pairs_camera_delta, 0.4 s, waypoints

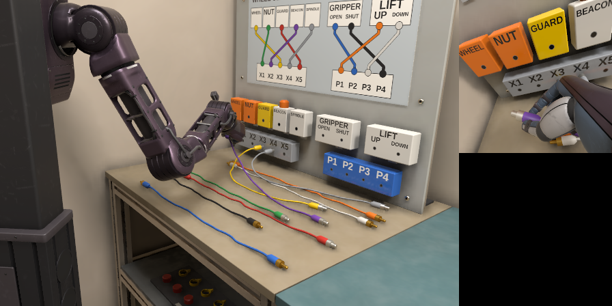R -7 -59 1309, -38 33 87, 92 8 37, 3, tips 14 28 104, 13 50 106, 6 38 53, -8 36 47, -18 35 43. Base. Camera 408, 1 -96 -28

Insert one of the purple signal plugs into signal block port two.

position x=+28 y=+1 z=+17 rotation rx=-3.3 ry=+24.9 rz=+15.9 grip=-3 thumb thumb_x=+3 thumb_y=+27 thumb_z=-12 index index_x=+6 index_y=-27 index_z=-14 middle middle_x=+0 middle_y=+0 middle_z=+0 ring ring_x=+0 ring_y=+0 ring_z=+0 little little_x=+1 little_y=-1 little_z=+0
